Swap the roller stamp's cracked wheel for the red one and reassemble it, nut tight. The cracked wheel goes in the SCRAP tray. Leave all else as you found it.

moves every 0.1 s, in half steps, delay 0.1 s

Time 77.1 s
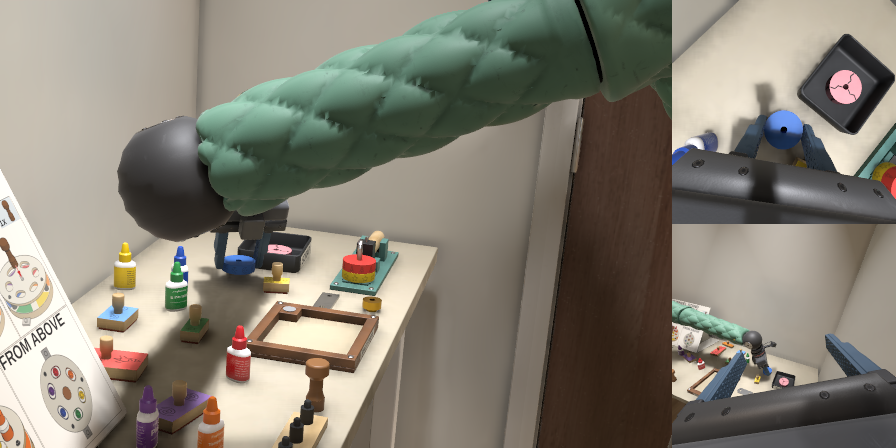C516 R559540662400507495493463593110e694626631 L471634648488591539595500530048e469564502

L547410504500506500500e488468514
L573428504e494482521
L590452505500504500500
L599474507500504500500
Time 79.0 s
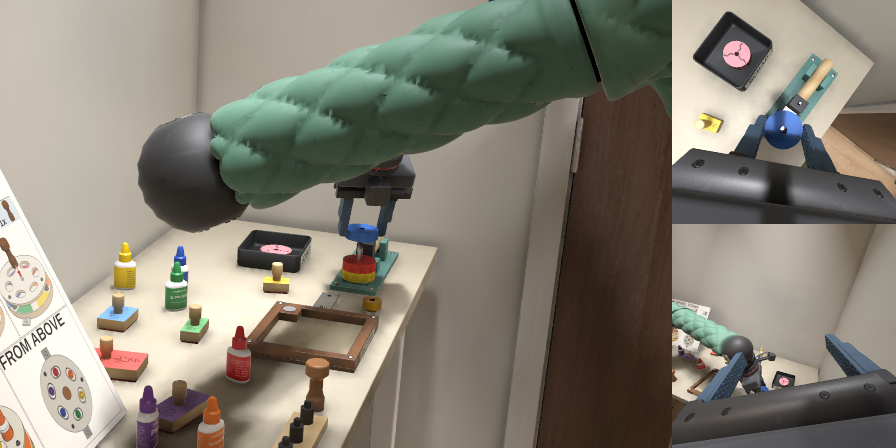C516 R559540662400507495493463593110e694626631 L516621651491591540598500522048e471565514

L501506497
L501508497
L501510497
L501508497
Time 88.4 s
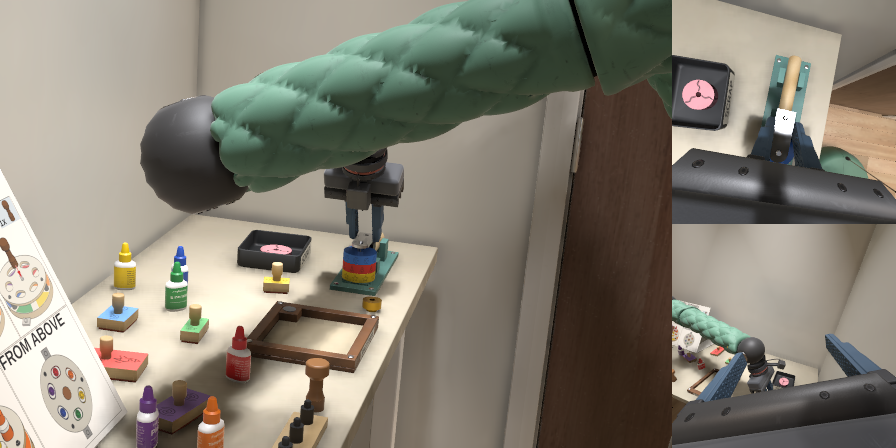C516 R559540662400507495493463593110e694626631 L518625659510591540597500477025e471562519

hold
hold
L499498498500500500515
hold
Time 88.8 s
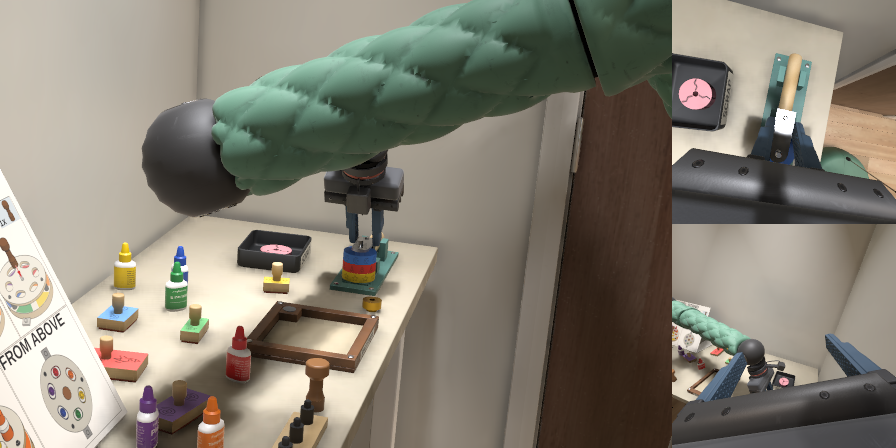C516 R559540662400507495493463593110e694626631 L518626659510591540597500477025e471563519

hold
hold
hold
L501486497
L501470497e495484510
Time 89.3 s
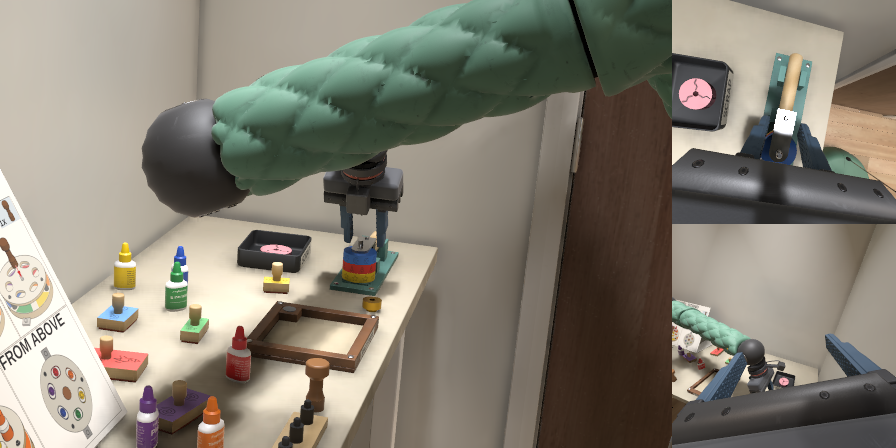C516 R559540662400507495493463593110e694626631 L518626659510591540597500477040e471563519

L502458474492488500500
L505460437480468498500
L509472403470454497500
L510486384465448496500
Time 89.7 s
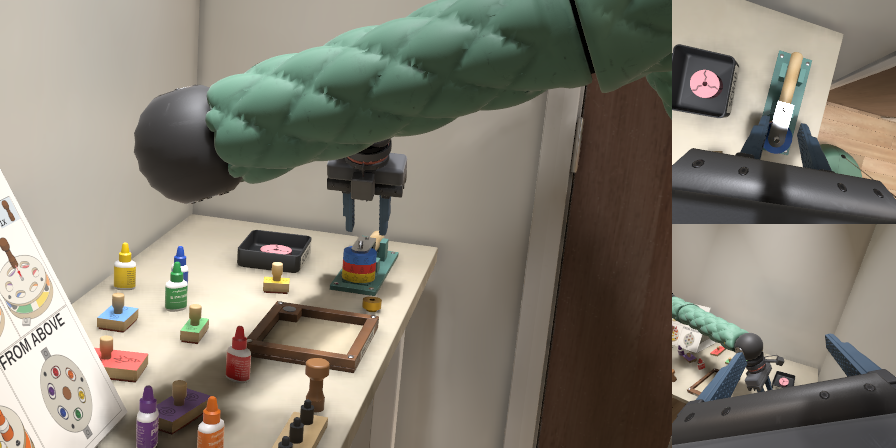C516 R559540662400507495493464593110e694626631 L518620654506594535599498486040e469559517

L511506383465448496500
L510528386465448496500
L508546413470456497500
L507556450474464498500
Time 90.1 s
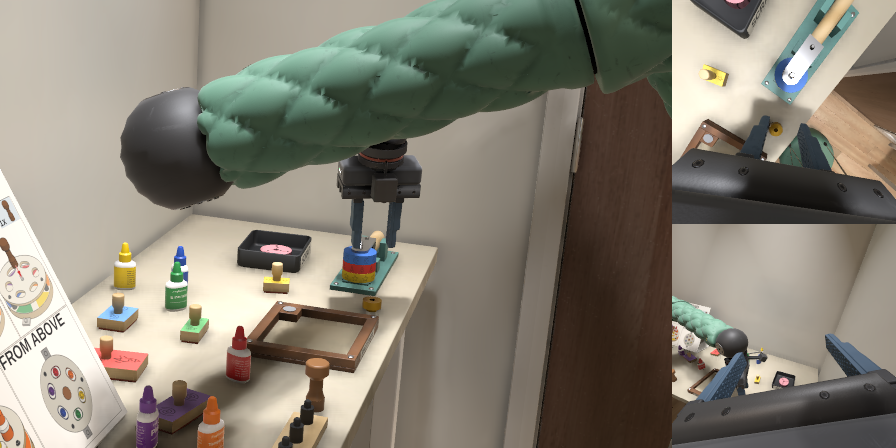C516 R559540662400507495493463593110e694626631 L520621631500599513597497523040e468559509

L505546475480474498500e512520517
hold
L501502497
hold
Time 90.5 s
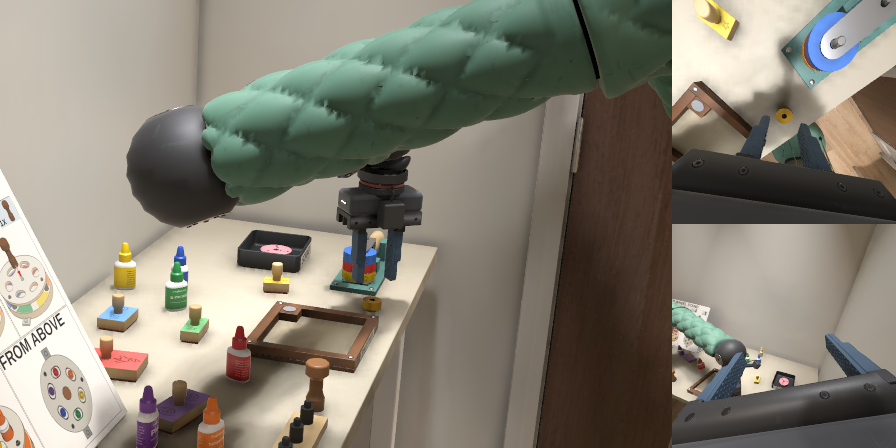C516 R559540662400507495493464593110e694626631 L521630624500600500591500541040e469563510

L501498497
L501514497
L500540500
L502552499
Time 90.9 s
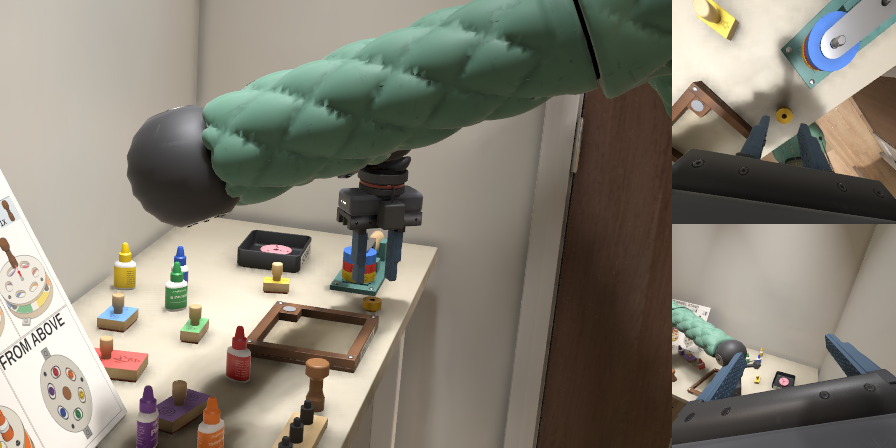C516 R559539662400507495493463593110e694626631 L521631624500600500591500541040e469563510

L502544499
L501526497
hold
hold
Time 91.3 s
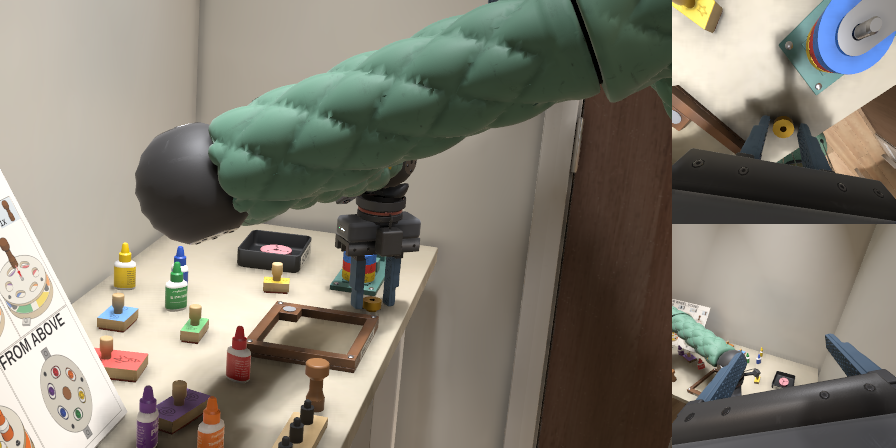C516 R559540662400507495493463593110e694626631 L521640624500600500591500541040e471567510

hold
L499498498500500500460
hold
hold
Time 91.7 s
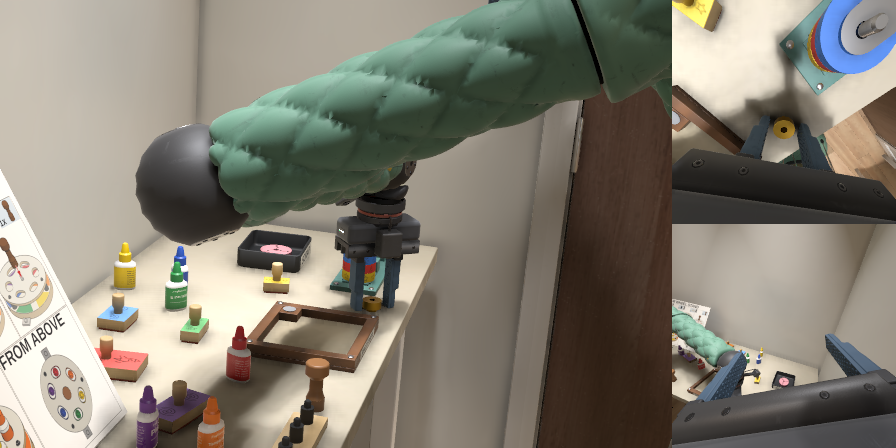C516 R559540662400507495493463593110e694626631 L521640624500600500591500541034e471567510

hold
hold
L502488499
L502474499
L501446502500482500500
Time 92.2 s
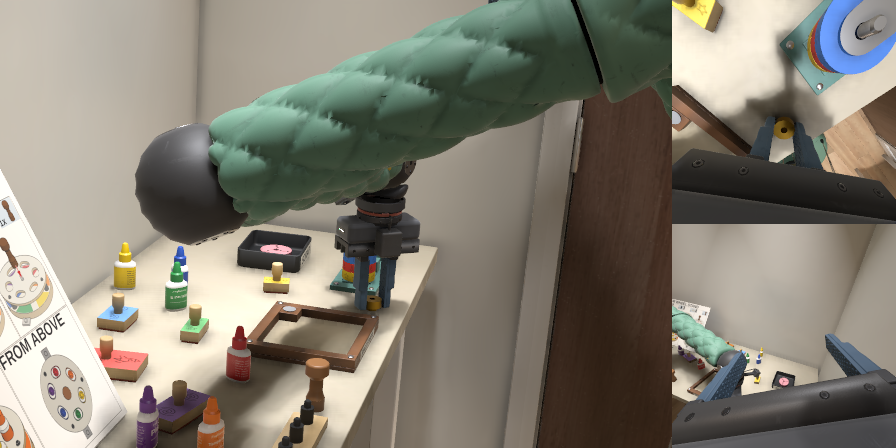C516 R559540662400507495493463593110e694626631 L521639624500600500591500541026e471567510

L500418506500456500500
L496402522500436500500
L493406544500430500500
L487430571500426500500e513496567
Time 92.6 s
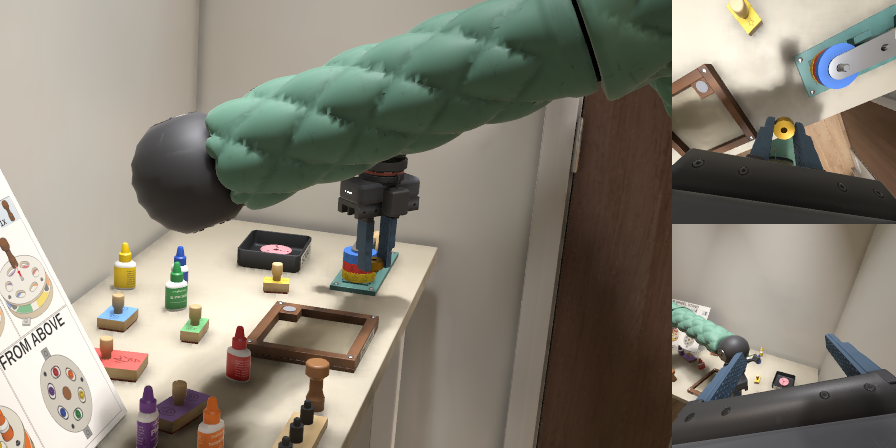C516 R559540662400507495493463593110e694626631 L520623627500600500574500567026e470565511

L483460593500426500500
L482494596501430502500
L487518578501440502500
L491526551501456502500
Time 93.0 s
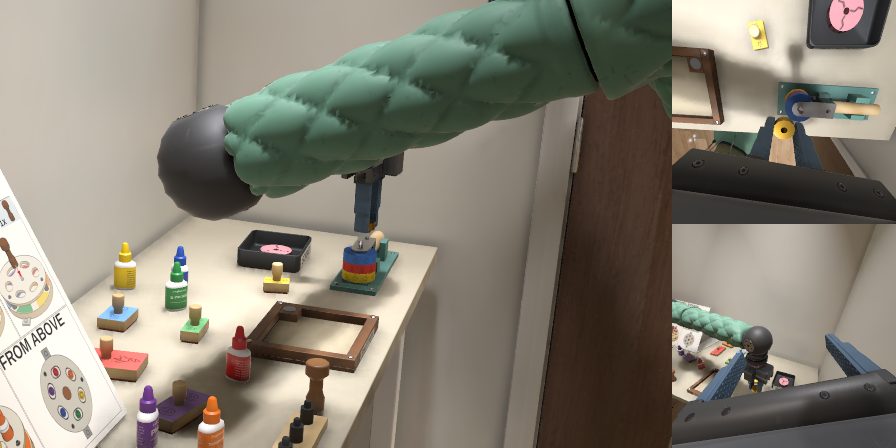C516 R559540663400507495493464593110e694626631 L517617646500600500532500595026e474565525

L495516518
L498506501
hold
hold
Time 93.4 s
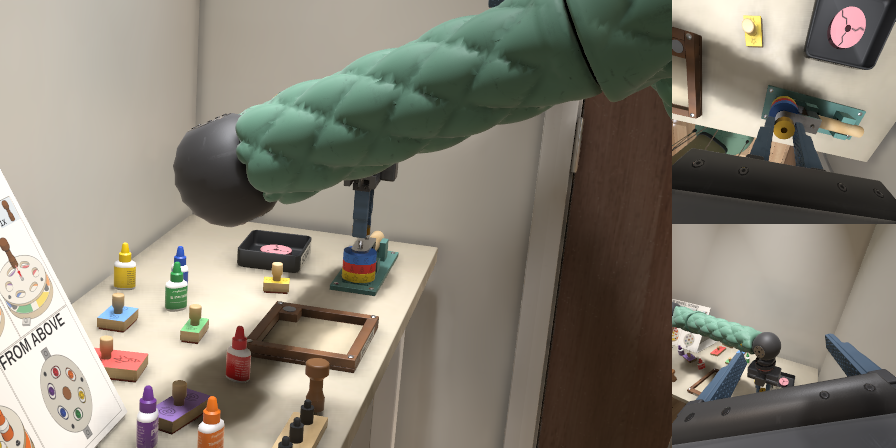C516 R559540662400507495493463593110e694626631 L516621650500600500519500598026e478568530

hold
L502498499
L502500499
L501502497
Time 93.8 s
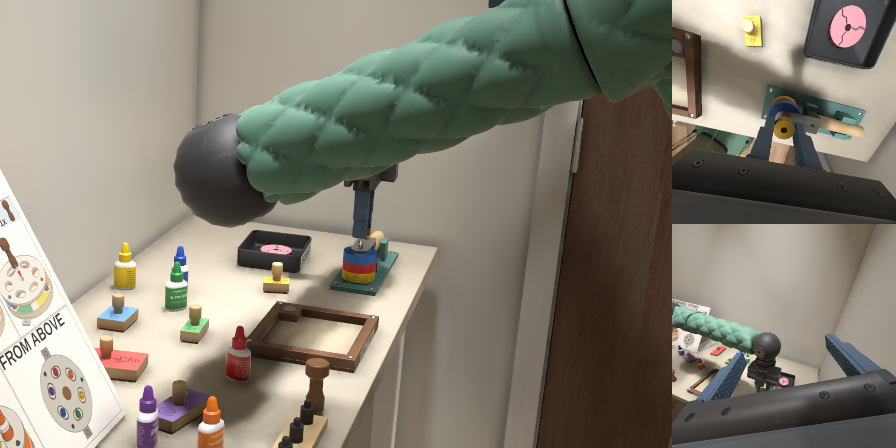C516 R559540662400507495493464593110e694626631 L516621650500600500519500598026e478568530

L499504496
L499506496
L499508496
L501510497
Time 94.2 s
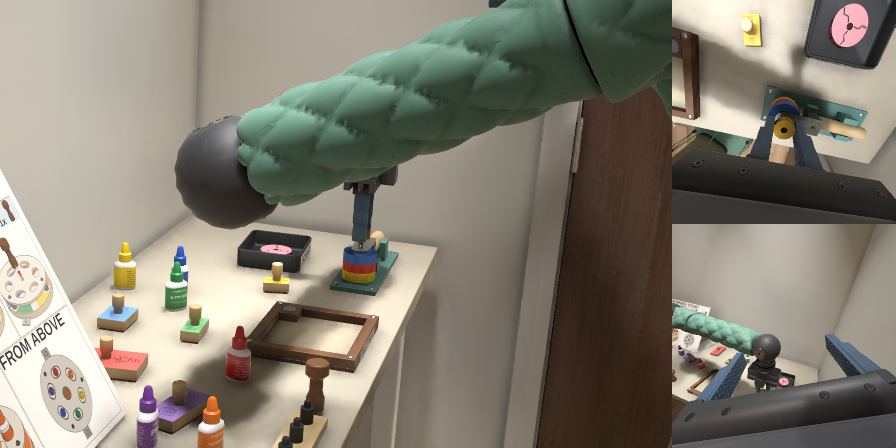C516 R559540662400507495493463593110e694626631 L516623650500600500519500598026e478569530

L501508497
L501504497
hold
hold
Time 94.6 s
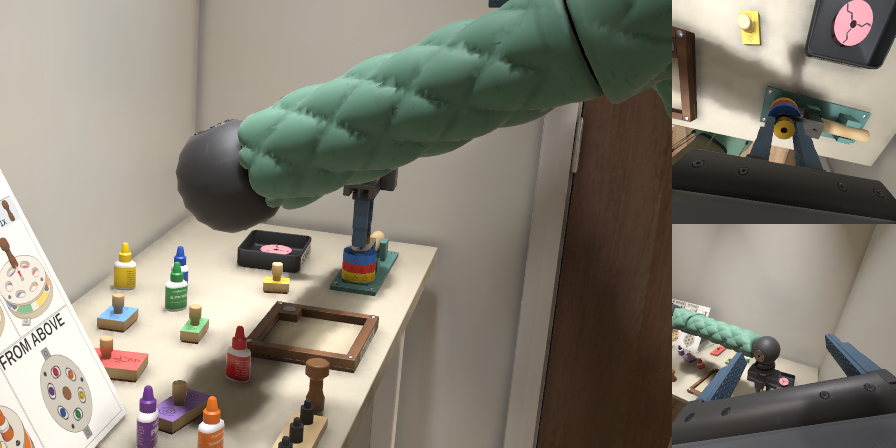C516 R559540662400507495493463593110e694626631 L516624650500600500519500598026e478570530

L499498498500544500500
L499498498500590500500
L499498498500612500500
L499498498500614500500
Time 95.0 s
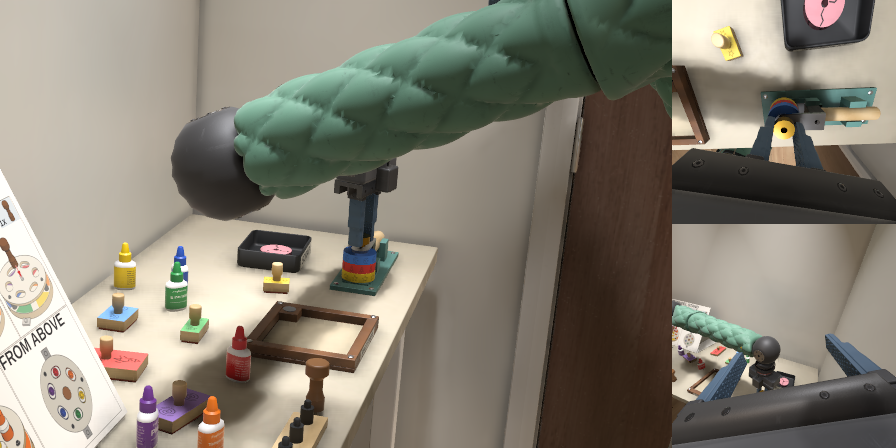C516 R559540662400507495493463593110e694626631 L516624650500600500556500583026e477567530

L499498498500616500500
L501498497500618500500
L501498497500616500500
L501498497502616499500
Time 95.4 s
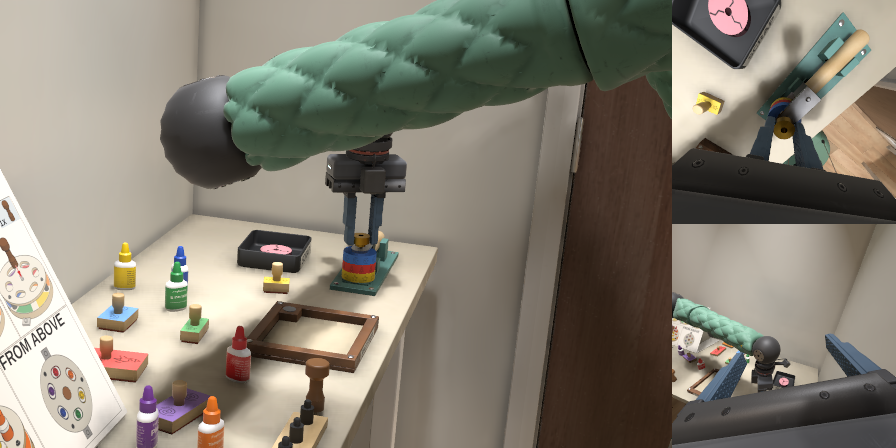C516 R559540662400507495493463593110e694626631 L516625650500600500598500517026e474559532

L501498497500616500500
L501498497500616500500
L501498497500614500500
L501498497500616500500
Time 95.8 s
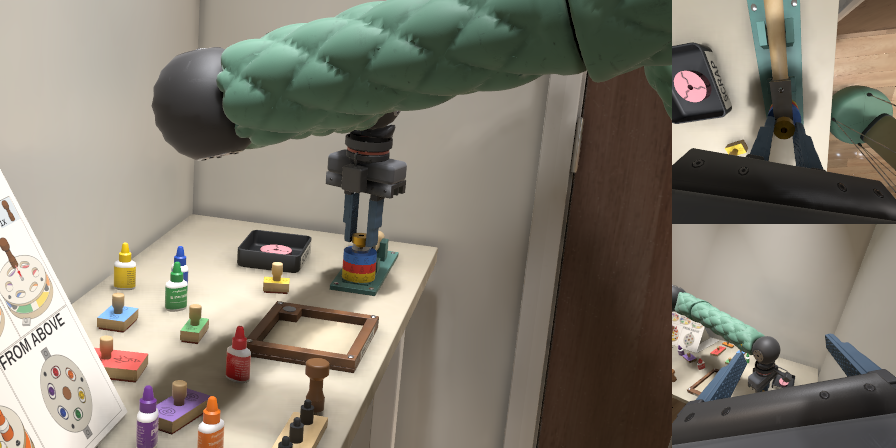C516 R559540662400507495493463593110e694626631 L516625650500600500580500440026e471552533

L501498497500616500500
L501498497500618500500
L501498497499616498500
L501498497499614498500
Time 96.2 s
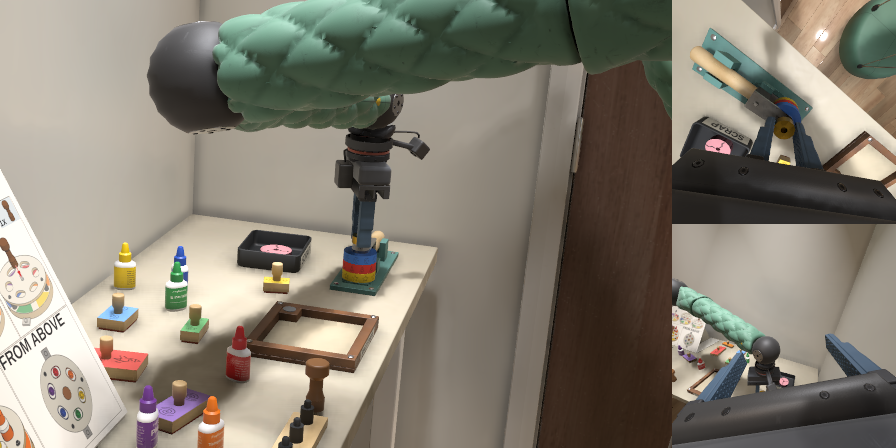C516 R559540662400507495493463593110e694626631 L516625650500600500511500401026e470546535

L501498497500616500500
L501498497500616500500
L501498497500616500500
L501498496500616500500
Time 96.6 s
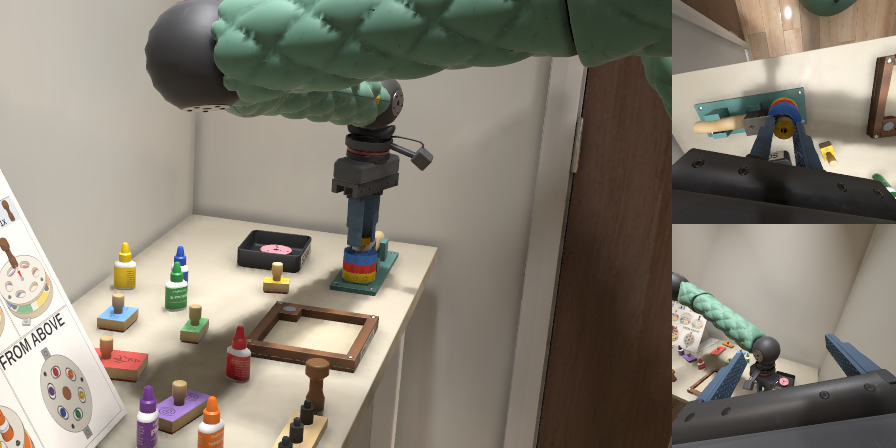C516 R559540662400507495493463593110e694626631 L516625650500600500435500424026e469540537

L501498496500616500500
L499498498500608500500
L499498498500570500500
L499498498500530500500
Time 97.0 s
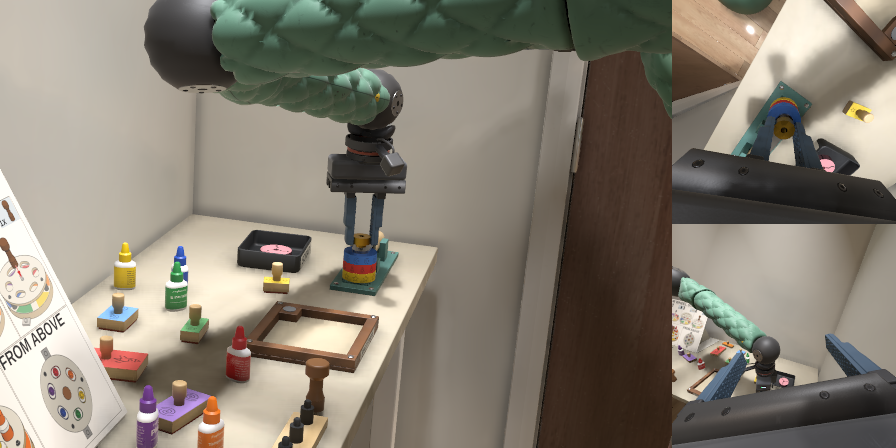C516 R559540662400507495493463593110e694626631 L516625650500600500400500491026e468535538

hold
hold
L499498498500500500512
hold
hold
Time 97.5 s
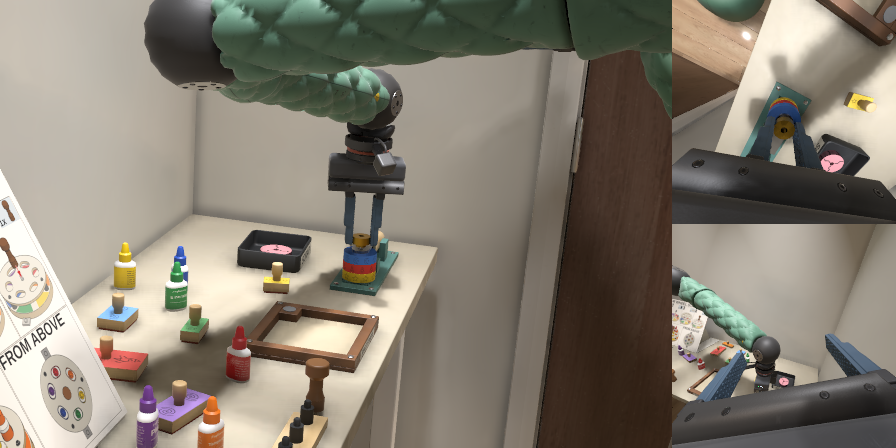C516 R559540662400507495493464593110e694626631 L516625650500600500400500496026e468535539

hold
L501496497500492500500
L501496497500454500500
L501496497500414500500
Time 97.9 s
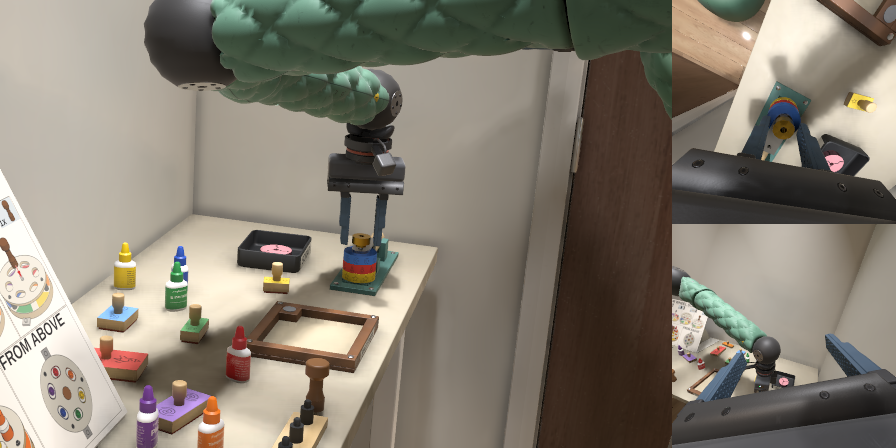C516 R559540662400507495493464593110e694626631 L516625650500600500400500494038e468535539

L501498496500392500500
L501498496500388500500e506524500
L501498497501386502500
L499496498501384502500
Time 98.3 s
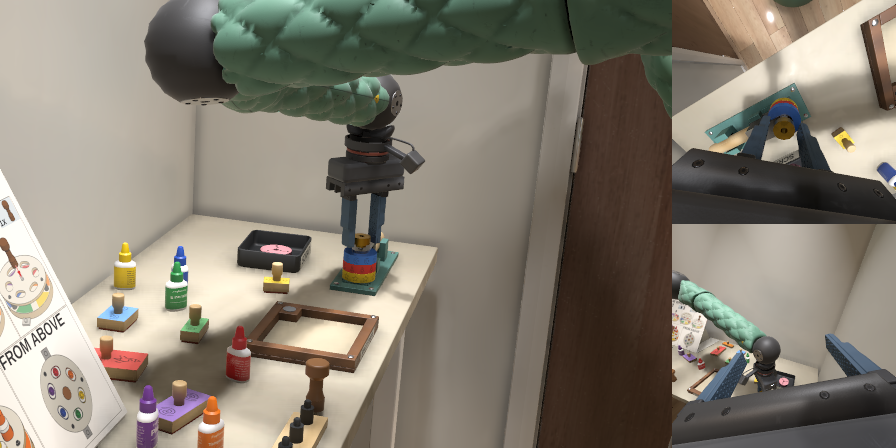C516 R559540662400507495493463593110e694626631 L516625650501600499425500434038e468539537

L501498497500386500500
L499498498500388500500
L499498498500386500500
L501498497500384500500
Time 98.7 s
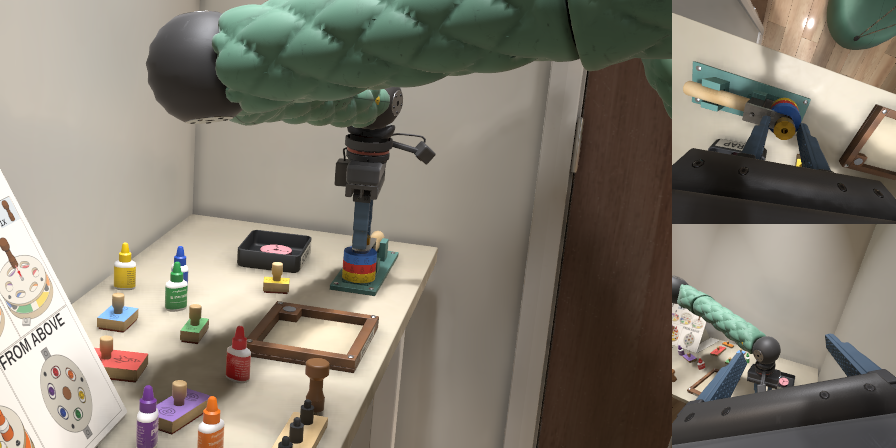C516 R559540662400507495493464593110e694626631 L516625650500600499497499400038e469544536

L501498496500386500500
L501498496501386502500
L499496498501386502500
L501496497500386500500
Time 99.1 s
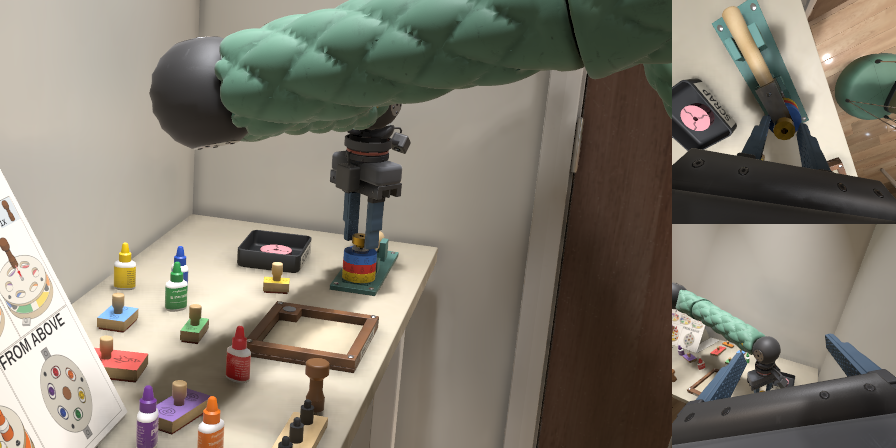C516 R559540662400507495493463593110e694626631 L516625650500600500570500429038e471550534

L499498498500388500500
L499498498501388502500
L501498497501388502500
L501498497500386500500
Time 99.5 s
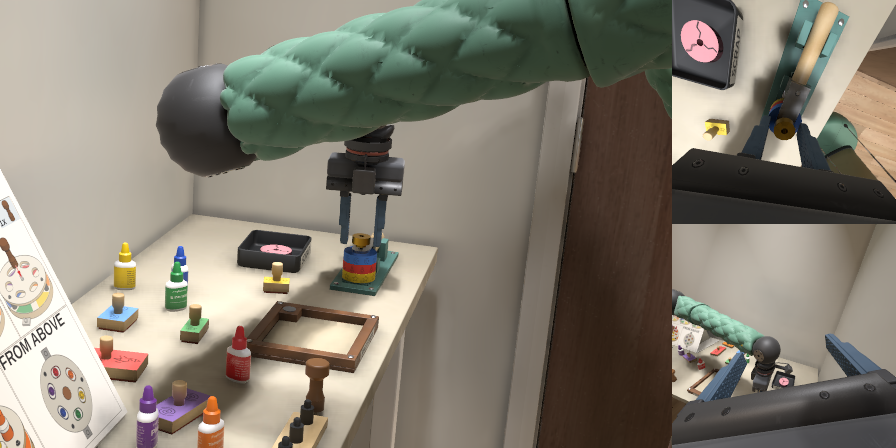C516 R559540662400507495493464593110e694626631 L516625650500600500600500501038e473557532

L501498497500386500500
L501498497500388500500
L501496497501386502500e517534501
L501498496501386502500
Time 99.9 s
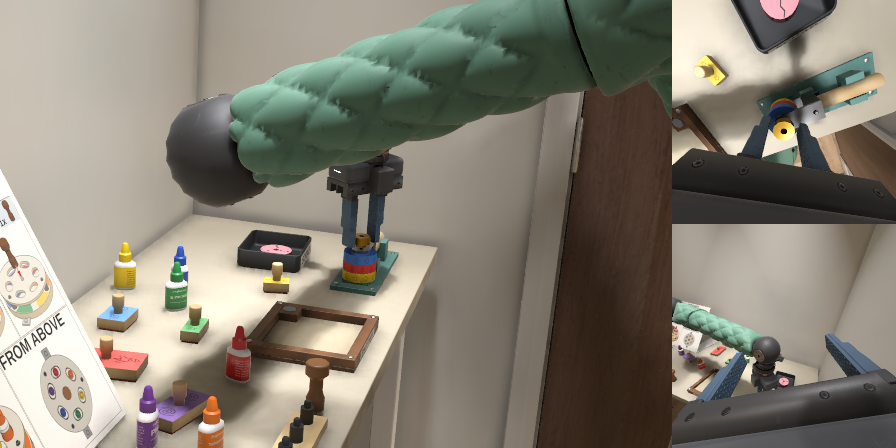C516 R559540662400507495493464593110e694626631 L516625650500600500569500573038e476564531

L499496498500386500500
L501500497500384500500
L499498498500386500500
L501498496500392500500
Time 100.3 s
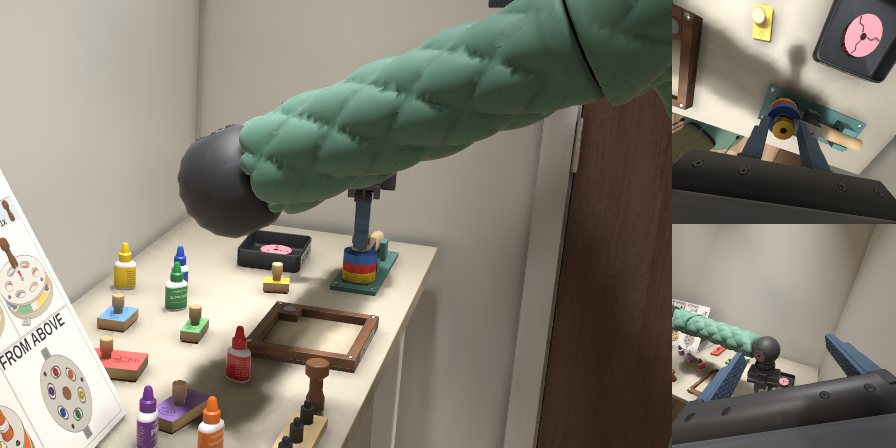C516 R559540662400507495493463593110e694626631 L516625650500600500495500600038e480572529

L499498498500430500500
hold
L499496498
hold
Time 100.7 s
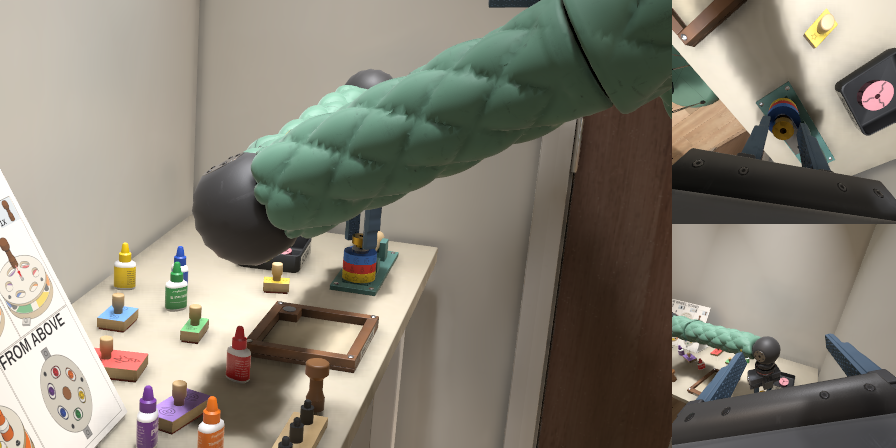C516 R559540662400507495493463593110e694626631 L516625650500600500446500584038e483578529

hold
hold
L501496497500500500462
hold
hold
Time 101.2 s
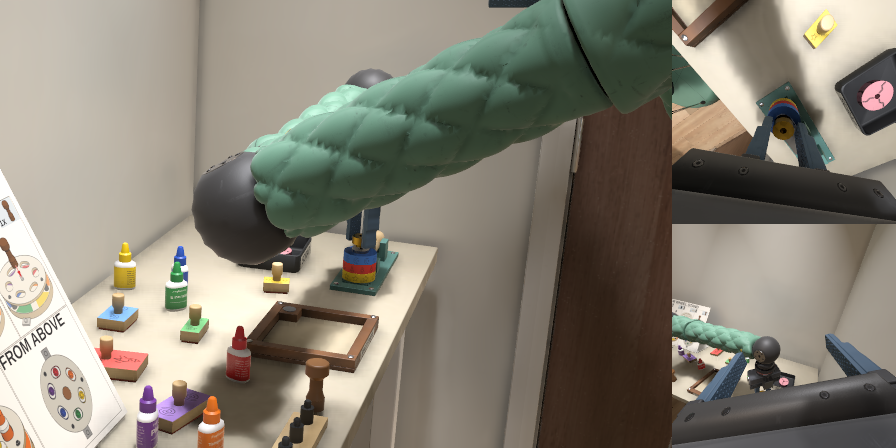C516 R559540662400507495493463593110e694626631 L516625650500600500447500585026e483578529

hold
L501498497500524500500
L501498497500566500500
L501498497500600500500
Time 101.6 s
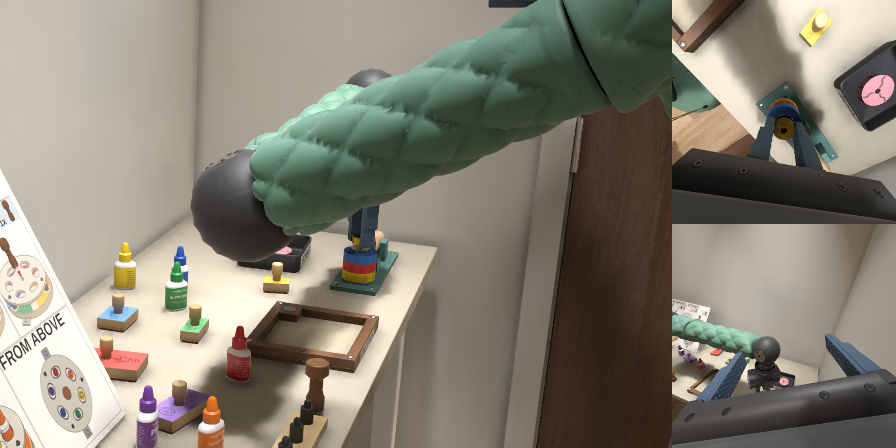C516 R559540662400507495493463593110e694626631 L516625650500600500457500590026e483577529

L499498498500612500500
L499498498500612500500
L499498498500614500500
L501498496500616500500
